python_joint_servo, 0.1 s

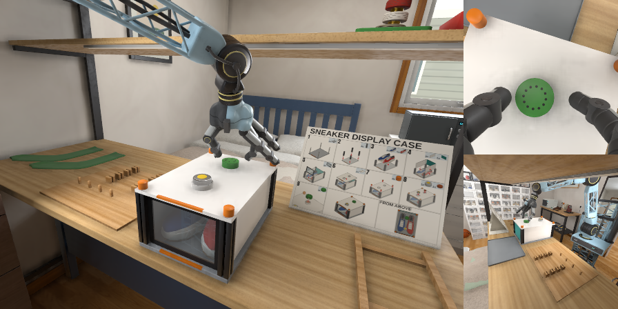R joints 16 16 -26 96 29 55 30, 665 -362 207, 41 3 -91, 10 -99 1, 69, tips 0 -48 176, 30 125 157, 0 45 178, -30 125 157. Torso joints 271. Base. Camera 23 -538 421, 91 26 -31, 29 -96 6
arm.servo_j([0.272, 0.282, -0.459, 1.673, 0.508, 0.960, 0.524])
arm.gripper.move(0.069)
arm.move_thumb(0.000, -0.048, 0.176)
arm.move_index(0.030, 0.125, 0.157)
arm.move_middle(0.000, 0.045, 0.178)
arm.move_ring(-0.030, 0.125, 0.157)
torso.move(0.271)
base.move(0.000, 0.000, 0.000)

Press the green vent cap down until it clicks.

arm.servo_j([0.306, 0.312, -0.460, 1.632, 0.527, 0.986, 0.495])
arm.gripper.move(0.068)
arm.move_index(0.030, 0.125, 0.156)
